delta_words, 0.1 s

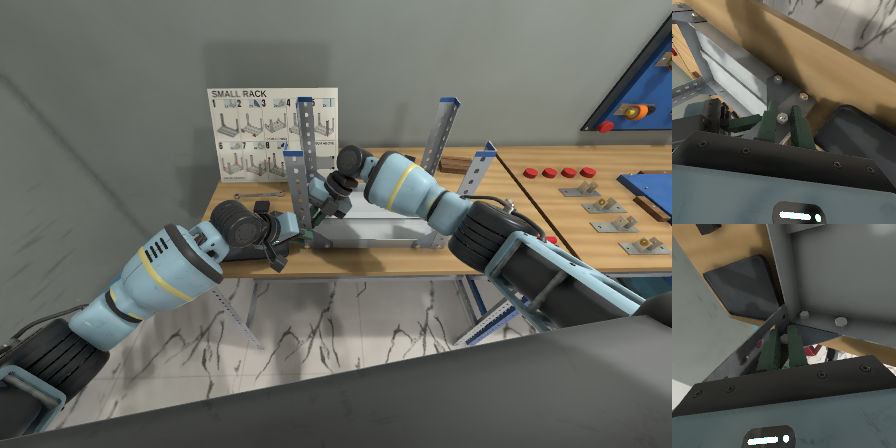R -76 496 431, -59 77 -24, 80 61 0, 12. L -81 503 396, 51 75 43, -83 56 0, 18. Base. Head -10 49. Camera 577, 0 75 66, 100 0 0

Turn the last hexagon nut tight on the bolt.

R left 1 tipaway 0 close 12 L left 1 up 1 away 1 tipaway 1 tipright 8 B500500500 E499500
